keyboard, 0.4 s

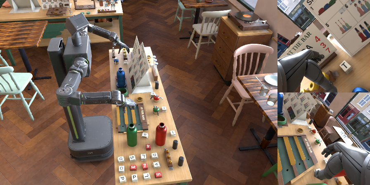R -71 1084 1053, 0 100 1, 81 0 58, 50, tips 12 8 104, 20 71 106, 5 70 105, -9 34 56, -18 33 50. L -158 1207 1971, 0 100 0, -99 0 -12, 81, tips 13 10 103, 18 -89 104, 3 -90 105, -11 -90 102, -24 -88 86. Base. Camera 1312, 0 66 75, 100 1 0

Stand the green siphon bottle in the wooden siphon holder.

R> d11 f3 s72 e7
